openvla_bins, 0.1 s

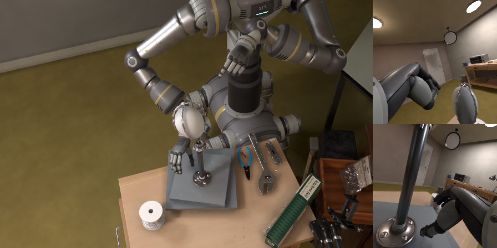R -3 169 1628, 18 96 22, -63 29 -72, 65, tips 13 -1 104, 17 77 105, 4 76 105, -10 76 102, -23 70 93. L 110 -154 1335, -55 79 27, 10 -26 96, 0, tips 17 -37 67, 15 -40 105, 5 -37 63, -8 -34 56, -19 -33 50. Camera 1479, -8 -62 -78

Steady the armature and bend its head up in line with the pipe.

129 129 130 128 128 128 178 128 130 128 128 127 128 128 127 128 129 127 128 128 128 128 112 130 128 121 140 132 0 128 128 128 128 128 128 128 128 128 128 128 128 128 128 128
